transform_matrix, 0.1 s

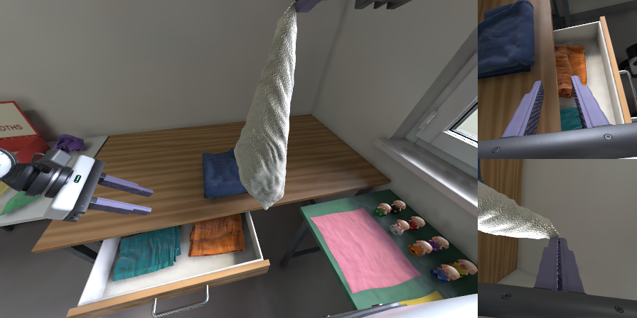R 465 -188 1389, 93 1 -38, 38 0 93, 2. L 443 179 994, 11 -63 -77, -99 -4 -11, 44. Base. Head -12 42. Camera 152 -17 1369, 73 -15 -67, -21 -98 0
right matrix: -0.006 0.376 0.926 0.465 1.000 0.004 0.005 -0.188 -0.001 0.926 -0.376 1.389; gripper: 0.002
left matrix: -0.041 -0.993 0.110 0.443 -0.775 -0.038 -0.631 0.179 0.630 -0.111 -0.768 0.994; gripper: 0.044
base: 0.000 0.000 0.000
head: -0.208 0.732

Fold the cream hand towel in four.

right matrix: -0.006 0.374 0.927 0.465 1.000 0.002 0.006 -0.188 0.000 0.927 -0.374 1.389; gripper: 0.001
left matrix: -0.041 -0.993 0.111 0.443 -0.775 -0.038 -0.631 0.179 0.630 -0.111 -0.768 0.994
head: -0.206 0.731
